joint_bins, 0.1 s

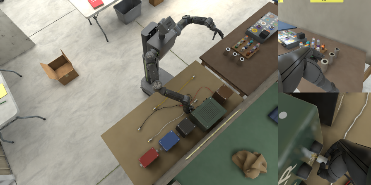R joints 78 43 -85 62 74 -66 135, 680 -324 33, 49 51 -71, -11 -77 -63, 5, tips 15 27 90, 15 50 92, 5 37 53, -8 36 47, -18 35 43. L joints -35 65 57 121 70 -62 72, 450 452 221, 50 -50 -70, -71 -71 0, 81, tips 13 10 103, 18 -89 104, 3 -90 105, -11 -90 102, -24 -88 86. Torso joints 693. Base. Camera 758 -941 1674, -34 25 -91, 75 66 -10

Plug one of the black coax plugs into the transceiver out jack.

128 128 128 128 128 128 128 0 128 128 128 128 128 128 128 128 128 128 128 128 128 128 128 128 128 128 128 128 128 128 255 128 128 128 128 128 128 128 128 128 128 128 128 128 128 128 128 128 128 128
